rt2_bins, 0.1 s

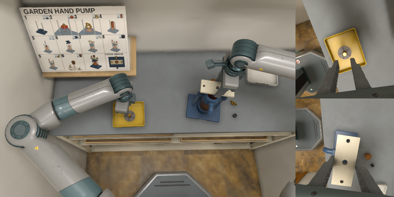R 563 -130 1072, 0 0 -100, 98 -19 0, 56. L 530 253 936, 0 0 -100, 98 -18 0, 32. Base. Camera 208 165 1916, 35 -1 -94, -2 -100 0

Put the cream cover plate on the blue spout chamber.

0 128 128 126 128 128 128 168 128 128 128 128 128 128 192 128 128 128
